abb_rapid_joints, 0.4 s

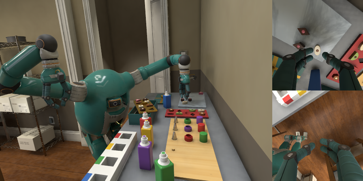R joints 104 117 -41 113 -56 115 -61, 332 -410 196, 0 0 -100, 11 -99 0, 12, tips 0 -15 145, 12 14 146, -12 14 147. L joints 126 94 -86 111 -72 91 11, 463 320 62, 1 0 -100, 83 -55 1, 24, tips 0 21 146, 12 -20 147, -12 -20 147. Torso joints 376. Base. Camera 1017 -602 378, -72 65 -23, 68 73 -9
T_ROB_R: MoveAbsJ [104.5,117.0,-40.9,112.7,-56.4,115.3,-61.5], vmax, fine, tool0;
T_ROB_R: g_MoveTo 12.0;
T_ROB_R: Set_thumb [0.0,-15.1,144.9];
T_ROB_R: Set_index [11.5,13.8,146.2];
T_ROB_R: Set_middle [-11.5,14.2,146.7];
T_ROB_L: MoveAbsJ [126.1,94.0,-85.6,111.1,-71.6,91.3,10.8], vmax, fine, tool0;
T_ROB_L: g_MoveTo 23.6;
T_ROB_L: Set_thumb [0.0,21.0,146.0];
T_ROB_L: Set_index [11.5,-19.6,146.8];
T_ROB_L: Set_middle [-11.5,-19.7,147.2];
Set_torso [376.3];
Set_base [0.0,0.0,0.0];

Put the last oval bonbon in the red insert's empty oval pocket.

T_ROB_R: g_MoveTo 11.6;
T_ROB_R: Set_index [11.5,13.9,146.1];
T_ROB_R: Set_middle [-11.5,14.4,146.8];
T_ROB_L: MoveAbsJ [125.7,94.0,-85.7,111.3,-71.8,90.8,11.2], vmax, fine, tool0;
T_ROB_L: g_MoveTo 26.6;
T_ROB_L: Set_thumb [0.0,23.0,146.0];
T_ROB_L: Set_index [11.5,-22.6,146.8];
T_ROB_L: Set_middle [-11.5,-22.7,147.2];
Set_base [0.1,-0.1,0.0];
